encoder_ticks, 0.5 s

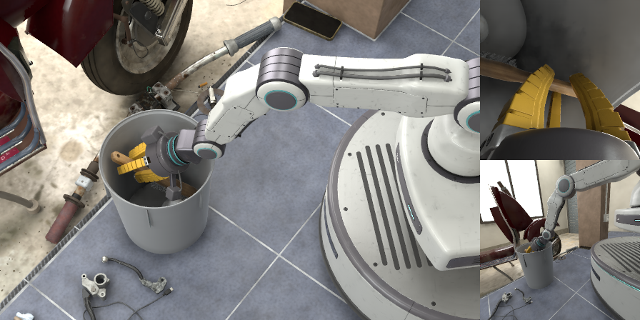R joints 17 90 67 -25 50, 684 -189 181, 70 -21 -68, 68 47 56, 31. Torso joints 14. Camera 580 711 1687, -8 -51 -86, -99 13 1
2240,3072,2813,1768,2617,31,14

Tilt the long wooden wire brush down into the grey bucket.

2239,3079,2801,1773,2617,15,14
